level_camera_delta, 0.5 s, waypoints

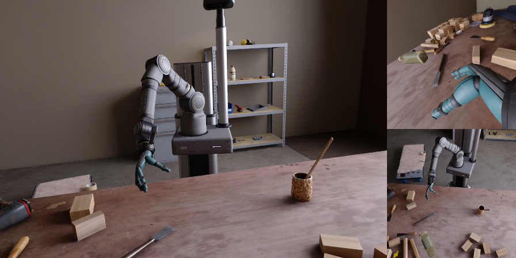R -142 367 823, 69 53 -49, -70 30 -65, 81, tips 13 -10 103, 18 90 104, 3 90 105. Camera 477, -1 24 97, 100 6 0

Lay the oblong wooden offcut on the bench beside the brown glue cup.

R296511511505540534500t500500501i500500500m500500500
